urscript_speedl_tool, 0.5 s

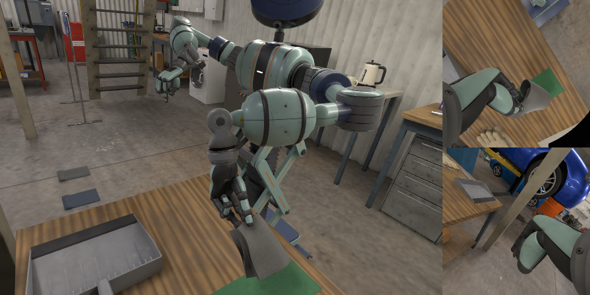R -195 319 992, -12 98 -13, -65 -18 -74, 0, tips 21 44 80, 17 48 125, 6 44 74, -10 40 66. L 85 382 399, 47 53 -70, 30 -85 -44, 2, tips 15 -34 125, 24 -50 126, 6 -52 126, -10 -43 56. Camera 1379, 4 46 89, 100 -9 0

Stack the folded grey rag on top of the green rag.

speedl(in_tool([0.000, 0.000, 0.000, 0.00, 0.00, 0.00]), a=5) # right
rq_move(255) # right
set_thumb([0.000, 0.000, 0.000]) # right
set_index([0.000, 0.000, 0.000]) # right
set_middle([0.000, 0.000, 0.000]) # right
set_ring([0.000, 0.000, 0.000]) # right
speedl(in_tool([-0.006, 0.061, 0.147, -0.12, 0.00, -0.01]), a=5) # left
rq_move(255) # left
set_thumb([0.000, 0.000, 0.000]) # left
set_index([0.000, 0.000, 0.000]) # left
set_middle([0.000, 0.000, 0.000]) # left
set_ring([0.000, 0.000, 0.000]) # left
